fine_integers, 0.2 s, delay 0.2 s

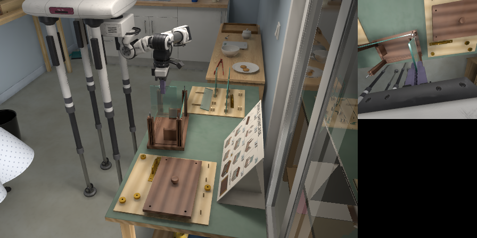R 549 -451 331, 0 0 -100, 10 -99 0, 3. Base. Camera 873 -1618 965, -18 82 -55, 98 20 -1
54874,-45149,33091,31343,1592,-31,344,0,0,0

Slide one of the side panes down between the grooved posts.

54963,-45200,32302,31410,1593,-34,0,1,-1,0
